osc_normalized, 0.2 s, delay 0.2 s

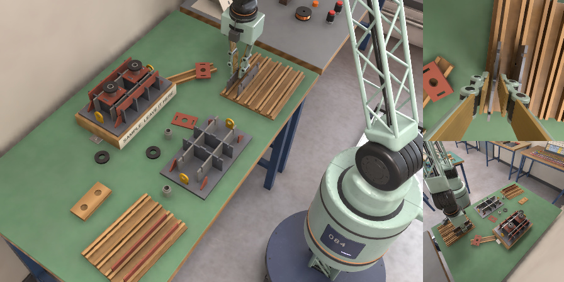R -174 -585 887, 0 1 -100, -2 100 1, 19. Base. Camera 878 -60 2001, -52 -31 -80, -54 84 3

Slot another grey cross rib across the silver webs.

[0.000, 0.000, 0.000, 0.000, 0.000, 0.000, 1.00, 0.000, 0.000, 0.000]
